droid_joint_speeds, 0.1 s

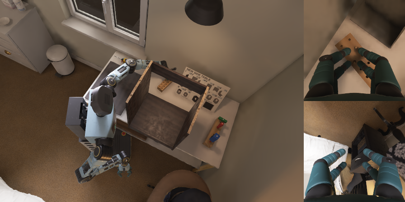R joints -44 25 -14 127 -19 -92 28, 181 -332 715, 0 -50 -87, 100 0 0, 40, tips 19 -28 131, 19 28 131, -19 28 131, -19 -28 131. L joints 56 56 -67 50 82 -50 86, 594 530 818, 41 4 -91, 10 -100 0, 15, tips 19 16 131, 19 -16 131, -19 -15 131, -19 15 131. Torso joints 708. Base. Camera 259 -438 2448, 9 40 -91, 100 -3 8

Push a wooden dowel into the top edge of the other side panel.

[0.00, 0.00, 0.00, 0.00, 0.00, 0.00, 0.00, 0.64, 0.000, 0.000, 0.000, 0.000, 0.000, 0.000, 0.000, 0.000, 0.000, 0.000, 0.000, 0.000, -0.03, 0.00, 0.00, 0.01, 0.00, 0.02, 0.01, 0.87, 0.000, 0.000, 0.000, 0.000, 0.000, 0.000, 0.000, 0.000, 0.000, 0.000, 0.000, 0.000, 0.000, 0.000, 0.000, 0.00]
